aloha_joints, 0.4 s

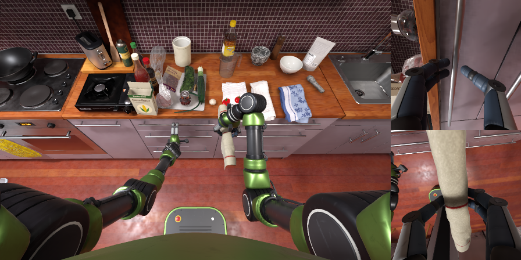R joints -3 7 113 39 -112 110, 483 -149 1033, 2 -7 -100, 0 -100 7, 33, tips 0 -26 145, 12 23 147, -12 25 147. L joints -15 11 45 -41 -17 51, 655 123 811, 99 0 -10, -10 0 -99, 20, tips 0 18 143, 12 -19 146, -12 -19 146. Torso joints 747. Base. Head 0 60. Camera 101 0 1736, 50 0 -87, 0 -100 0
[-0.268, 0.196, 0.777, -0.716, -0.289, 0.893, 0.16, 0.000, 0.018, 0.143, 0.012, -0.019, 0.146, -0.012, -0.019, 0.146, -0.044, 0.121, 1.980, 0.684, -1.955, 1.920, 0.26, 0.000, -0.026, 0.145, 0.012, 0.023, 0.147, -0.012, 0.025, 0.147, 0.747, 0.000, 0.000, 0.000, -0.001, 1.050]

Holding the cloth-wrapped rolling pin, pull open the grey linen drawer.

[-0.259, 0.248, 0.703, -0.748, -0.269, 0.922, 0.24, 0.000, 0.024, 0.145, 0.012, -0.023, 0.147, -0.012, -0.023, 0.147, -0.044, 0.121, 1.982, 0.685, -1.957, 1.921, 0.15, 0.000, -0.004, 0.137, 0.012, 0.005, 0.141, -0.012, 0.007, 0.141, 0.747, 0.000, 0.000, 0.000, 0.001, 1.049]
